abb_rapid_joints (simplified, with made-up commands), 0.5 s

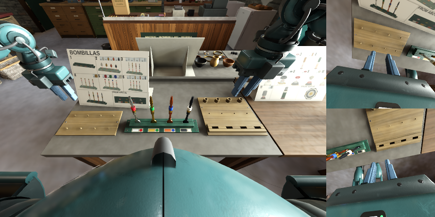R joints 102 61 -80 118 -75 105 -121, 375 -251 258, 0 0 -100, 1 -100 0, 26. L joints 108 73 -102 105 -83 94 -148, 421 378 190, 0 0 -100, 1 -100 0, 30. Torso joints 368. Base. Head 0 50. Camera 106 0 492, 64 0 -77, 0 -100 0
T_ROB_R: MoveAbsJ [102.2,60.9,-79.9,118.2,-74.6,105.2,-120.6], v10, fine, tool0;
T_ROB_R: g_MoveTo 25.9;
T_ROB_L: MoveAbsJ [108.1,72.7,-101.6,105.0,-83.3,94.1,-147.7], v10, fine, tool0;
T_ROB_L: g_MoveTo 30.3;
Set_torso [368.3];
Set_base [0.0,0.0,0.0];
Set_head [0.1,49.9];

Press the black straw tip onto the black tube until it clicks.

T_ROB_R: MoveAbsJ [99.7,67.3,-80.2,120.2,-77.2,104.2,-125.7], v80, fine, tool0;
T_ROB_L: MoveAbsJ [108.1,72.7,-101.6,105.0,-83.4,94.1,-147.6], v10, fine, tool0;
Set_base [-0.3,-0.2,0.0];
